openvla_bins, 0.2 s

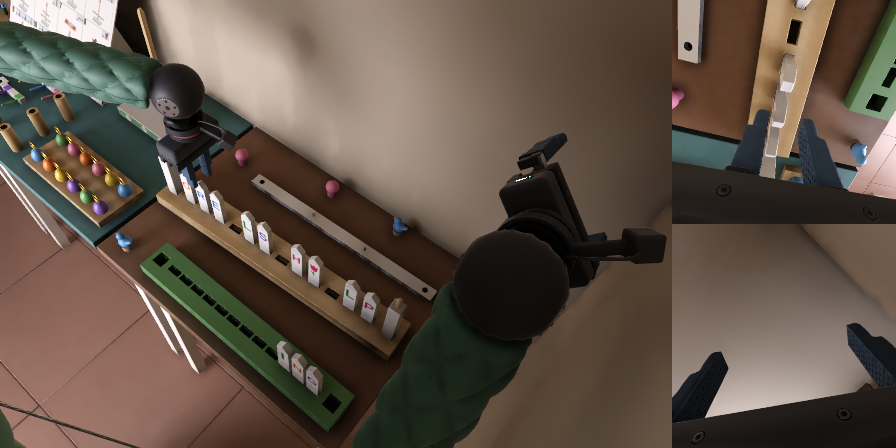R 262 -34 554, 59 -40 70, 43 89 14, 110. L -268 -95 993, -5 58 81, -59 64 -49, 28. Camera 919, 5 -58 -82

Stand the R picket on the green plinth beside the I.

128 128 128 128 128 128 255 125 124 132 128 128 128 65
